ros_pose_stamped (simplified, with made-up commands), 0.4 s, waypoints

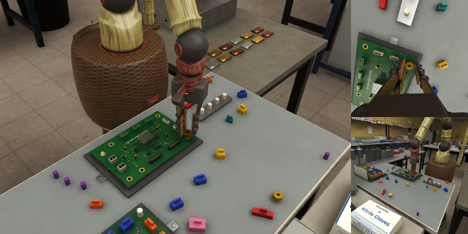R 507 -133 937, 0 0 -100, 93 37 0, 23. Base. Camera 994 -690 1610, -53 55 -65, 71 70 1
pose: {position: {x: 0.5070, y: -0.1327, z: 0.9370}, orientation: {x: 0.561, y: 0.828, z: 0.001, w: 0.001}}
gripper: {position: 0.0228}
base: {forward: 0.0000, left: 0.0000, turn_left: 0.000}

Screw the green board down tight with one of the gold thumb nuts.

pose: {position: {x: 0.5060, y: -0.1329, z: 0.9363}, orientation: {x: 0.889, y: 0.458, z: 0.000, w: -0.002}}
gripper: {position: 0.0013}
base: {forward: 0.0001, left: 0.0000, turn_left: 0.000}
